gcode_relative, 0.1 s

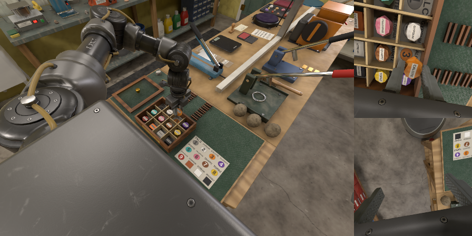R 325 -209 416, 0 0 -100, 0 100 0, 110. L 444 347 98, 1 1 -100, 99 -10 1, 29. Base. Head 42 55. Camera 103 48 688, 42 38 -82, 67 -74 0

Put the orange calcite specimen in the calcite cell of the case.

T2 G91 G1 X-0.4 Y-0.9 Z-2.6 A0.0 B0.1 C0.4 S25.6
